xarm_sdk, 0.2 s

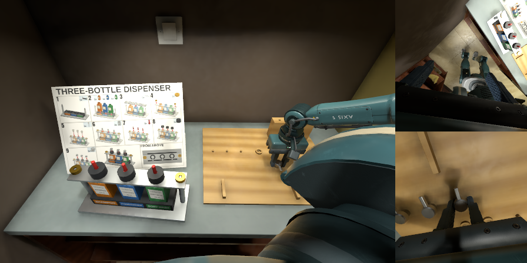R 277 -528 26, 0 0 -100, 60 80 0, 26. L 331 253 542, 0 0 -100, 0 -100 0, 110. Base. Head -35 41. Camera 98 -48 549, 61 -43 -66, -58 -82 0
right.set_servo_cartesian([277.4, -527.8, 26.4, -179.8, -0.1, 143.2])
right.set_gripper_position(204)
left.set_servo_cartesian([331.0, 253.1, 542.1, 180.0, 0.0, 0.0])
left.set_gripper_position(850)
base.move(0.0, 0.0, 0.0)
head.move(-35.2, 41.3)

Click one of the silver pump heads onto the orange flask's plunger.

right.set_servo_cartesian([278.6, -524.4, 48.4, -179.8, 0.0, 143.2])
right.set_gripper_position(133)
base.move(0.0, 0.1, 0.0)
head.move(-35.0, 41.3)
